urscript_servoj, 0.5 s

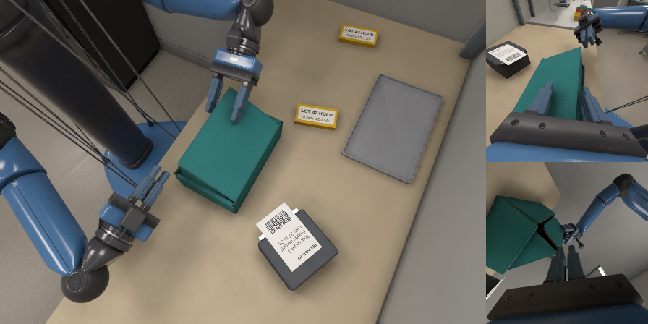R joints 22 7 71 85 -112 -63, 437 -138 146, 0 100 0, -78 0 63, 10. L joints 4 2 95 62 -91 92, 471 49 136, 11 -87 -48, -99 -7 -10, 54. Torso joints 815. Base. Camera 712 -209 679, -24 30 -92, 87 50 -7
servoj([0.3852, 0.1278, 1.2453, 1.4920, -1.9526, -1.1047]) # right
rq_move(229) # right
servoj([0.0771, 0.0350, 1.6661, 1.0735, -1.5949, 1.5977]) # left
rq_move(109) # left
set_torso([0.815])
set_base([0.000, 0.000, 0.0000])

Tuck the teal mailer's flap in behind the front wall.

servoj([0.3843, 0.1308, 1.2397, 1.4911, -1.9516, -1.1063]) # right
rq_move(228) # right
servoj([0.0767, 0.0280, 1.6627, 1.0750, -1.5640, 1.5527]) # left
rq_move(120) # left
set_base([0.000, 0.000, 0.0001])
